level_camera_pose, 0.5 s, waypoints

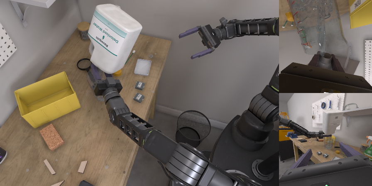R 226 695 755, -91 7 -41, -41 -28 87, 110. L -181 706 637, -40 -9 91, -80 -46 -39, 42. Camera 898, 0 82 57, 100 0 0
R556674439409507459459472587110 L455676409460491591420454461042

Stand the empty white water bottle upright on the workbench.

L454677409458490590413476457032
